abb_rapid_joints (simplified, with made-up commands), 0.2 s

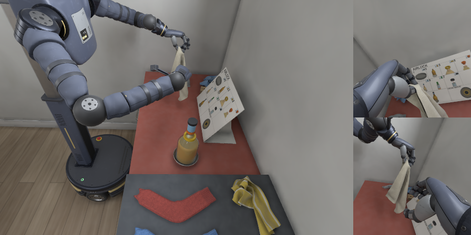R joints 55 43 -61 90 120 -46 -42, 543 -64 1089, -10 55 -83, 42 78 47, 41, tips 15 19 125, 21 75 125, 4 75 125, -12 75 122, -28 78 109. L joints 58 43 -64 124 12 -84 87, 575 130 1152, 45 -17 -88, -88 -25 -41, 0, tips 18 -34 126, 20 -47 120, 6 -35 93, -12 -81 122, -27 -83 109. Torso joints 829. Base. Camera 508 -848 1572, 5 72 -69, 100 0 8
T_ROB_R: MoveAbsJ [54.6,43.4,-60.9,89.9,120.0,-46.2,-42.5], v10, fine, tool0;
T_ROB_R: g_MoveTo 41.2;
T_ROB_R: Set_thumb [15.0,18.9,124.5];
T_ROB_R: Set_index [21.1,75.2,125.3];
T_ROB_R: Set_middle [4.0,75.0,125.1];
T_ROB_R: Set_ring [-12.1,75.5,121.7];
T_ROB_R: Set_little [-27.9,77.6,109.2];
T_ROB_L: MoveAbsJ [58.0,42.6,-63.8,124.2,12.4,-83.9,86.7], v10, fine, tool0;
T_ROB_L: g_MoveTo 0.0;
T_ROB_L: Set_thumb [17.7,-34.3,125.6];
T_ROB_L: Set_index [20.1,-46.5,120.1];
T_ROB_L: Set_middle [5.5,-34.6,92.7];
T_ROB_L: Set_ring [-12.4,-80.6,121.6];
T_ROB_L: Set_little [-27.3,-82.8,109.4];
Set_torso [828.6];
Set_base [0.0,0.0,0.0];

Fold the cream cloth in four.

T_ROB_R: MoveAbsJ [52.1,44.6,-60.6,92.0,119.8,-41.5,-40.1], v50, fine, tool0;
T_ROB_R: g_MoveTo 41.0;
T_ROB_R: Set_thumb [15.1,18.9,124.6];
T_ROB_R: Set_index [21.1,74.6,125.5];
T_ROB_R: Set_middle [4.0,74.9,125.1];
T_ROB_R: Set_ring [-12.2,75.3,121.7];
T_ROB_R: Set_little [-27.9,77.5,109.2];
T_ROB_L: MoveAbsJ [57.8,39.6,-64.3,123.1,9.2,-90.2,89.3], v60, fine, tool0;
T_ROB_L: Set_thumb [16.4,-39.1,124.4];
T_ROB_L: Set_index [20.0,-43.4,118.5];
T_ROB_L: Set_middle [6.1,-33.2,90.9];
T_ROB_L: Set_ring [-12.4,-80.4,121.6];
T_ROB_L: Set_little [-27.1,-82.8,109.4];
